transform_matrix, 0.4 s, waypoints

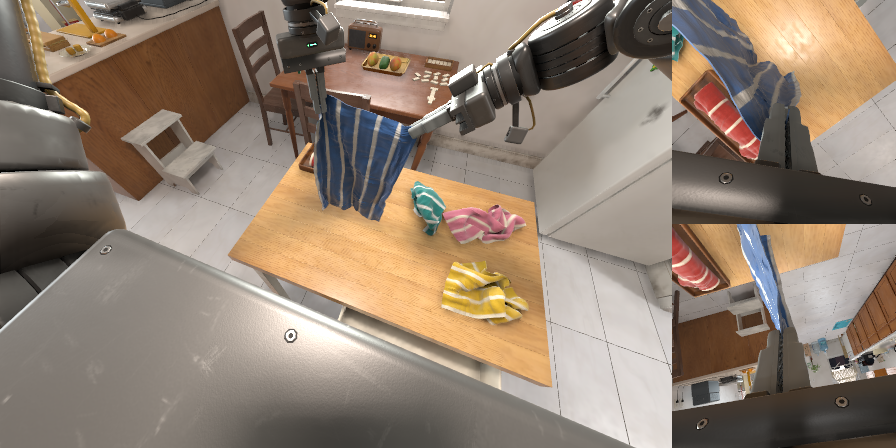R 527 24 1256, -6 71 -71, -100 -2 6, 2. L 526 227 1260, -7 -14 -99, -58 81 -7, 2. Base. Camera 114 26 1520, 50 20 -84, 37 -93 0
right matrix: -0.024 -0.998 -0.059 0.527 -0.708 -0.025 0.706 0.024 -0.706 0.059 -0.705 1.256; gripper: 0.002
left matrix: -0.815 -0.576 -0.066 0.526 -0.565 0.814 -0.137 0.227 0.133 -0.074 -0.988 1.260; gripper: 0.002
base: 0.000 0.000 0.000

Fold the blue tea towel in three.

right matrix: -0.050 -0.991 -0.124 0.464 -0.710 -0.051 0.702 0.024 -0.702 0.123 -0.701 1.250; gripper: 0.000
left matrix: -0.807 -0.575 -0.138 0.463 -0.560 0.818 -0.133 0.228 0.190 -0.030 -0.981 1.254
